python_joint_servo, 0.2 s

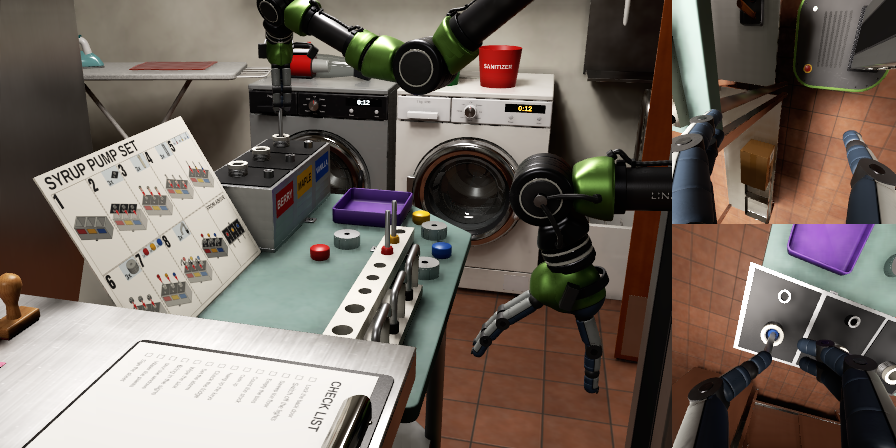R joints 17 42 72 -31 -86 -134, 690 -463 1035, 2 -2 -100, -37 93 -2, 28, tips 0 -22 144, 12 23 146, -12 24 146. L joints -4 -53 138 1 -110 3, 129 219 845, 25 0 -97, -97 3 -25, 126, tips 0 75 145, 12 -74 147, -12 -74 147. Torso joints 662. Base. Camera 181 1076 1340, 23 -91 -34, -97 -24 -1
right.servo_j([0.291, 0.732, 1.263, -0.536, -1.502, -2.343])
right.gripper.move(0.028)
right.move_thumb(0.000, -0.022, 0.144)
right.move_index(0.012, 0.023, 0.146)
right.move_middle(-0.012, 0.024, 0.146)
left.servo_j([-0.068, -0.922, 2.405, 0.013, -1.926, 0.045])
left.gripper.move(0.126)
left.move_thumb(0.000, 0.075, 0.145)
left.move_index(0.012, -0.074, 0.147)
left.move_middle(-0.012, -0.074, 0.147)
torso.move(0.662)
base.move(0.000, 0.000, 0.000)

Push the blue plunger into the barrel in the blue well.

right.servo_j([0.295, 0.735, 1.234, -0.522, -1.499, -2.340])
right.gripper.move(0.032)
right.move_thumb(0.000, -0.026, 0.146)
right.move_middle(-0.012, 0.023, 0.146)
left.servo_j([-0.080, -0.919, 2.409, 0.017, -1.933, 0.058])
torso.move(0.661)
